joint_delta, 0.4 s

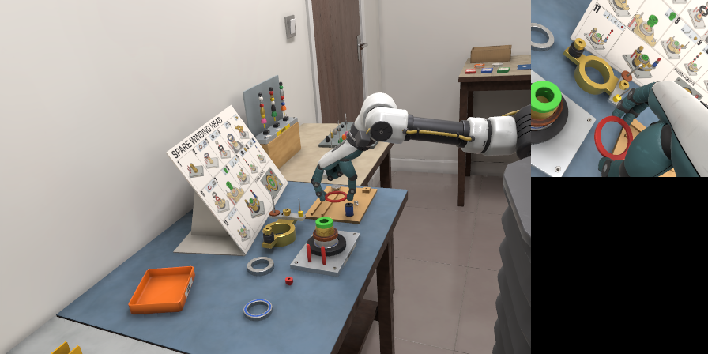R joints 0 37 105 30 -66 13, 454 -407 100, 0 0 -100, 100 -6 0, 48, tips 15 15 124, 23 79 126, 6 78 125, -10 43 56, -22 42 51. Torso joints 440. Base. Camera 249 582 567, 33 -87 -37, -94 -31 -13

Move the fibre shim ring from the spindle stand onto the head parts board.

R630517263618568301485t500508499i499495500m500496499r500500500l501499501 B500500500
